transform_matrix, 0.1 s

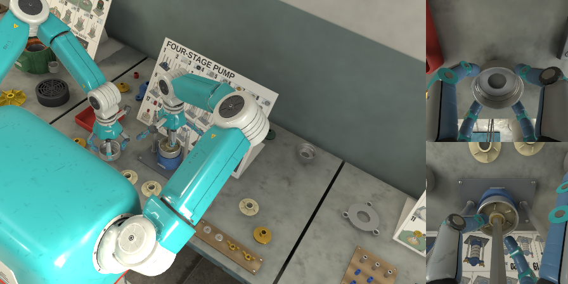R 441 -39 119, 0 0 -100, 70 72 0, 34, tips 0 -24 123, 94 0 111, 0 24 123, -96 0 109. L 348 128 30, 0 0 -100, 71 -70 0, 64, tips 0 39 123, 38 0 123, 0 -38 123, -39 0 123. Base. Camera -220 -506 1004, 61 30 -74, 56 -82 13
right matrix: -0.717 0.697 -0.002 0.441 0.697 0.717 0.004 -0.039 0.004 0.001 -1.000 0.119; gripper: 0.034; thumb: 0.000 -0.024 0.123; index: 0.094 0.000 0.111; middle: 0.000 0.024 0.123; ring: -0.096 0.000 0.109
left matrix: 0.702 0.712 -0.004 0.348 0.712 -0.702 -0.001 0.128 -0.004 -0.002 -1.000 0.030; gripper: 0.064; thumb: 0.000 0.039 0.123; index: 0.038 0.000 0.123; middle: 0.000 -0.038 0.123; ring: -0.039 0.000 0.123
base: 0.000 0.000 0.000

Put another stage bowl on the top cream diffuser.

right gripper: 0.037; thumb: 0.000 -0.027 0.124; index: 0.094 0.000 0.110; middle: 0.000 0.027 0.124; ring: -0.095 0.000 0.110
left matrix: 0.702 0.712 -0.004 0.348 0.712 -0.702 -0.001 0.128 -0.003 -0.002 -1.000 0.030; gripper: 0.049; thumb: 0.000 0.033 0.122; index: 0.029 0.000 0.122; middle: 0.000 -0.030 0.121; ring: -0.029 0.000 0.121
